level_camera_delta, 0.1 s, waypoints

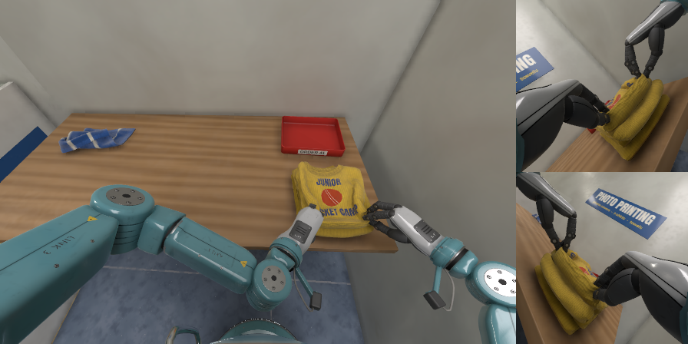R 285 479 246, -34 77 54, -40 -64 66, 0, tips 13 38 124, 22 52 126, 5 54 126. L 139 481 245, 34 77 54, -41 64 -65, 0, tips 14 -46 124, 21 -59 128, 4 -45 121. Base. Head 0 50. Camera 580, 0 77 64, 100 0 0

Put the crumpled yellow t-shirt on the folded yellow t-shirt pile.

R500500500500500499539t503480500i498524499m499518499 L500499500499500500538t501528500i500484497m500474504 B500499500 E500499
